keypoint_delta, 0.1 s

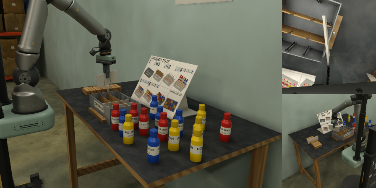R -189 307 1392, 3 100 4, -81 1 59, 2. Base. Camera 482, 0 28 96, 100 -1 0

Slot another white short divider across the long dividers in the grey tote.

R512497464495501499506501498
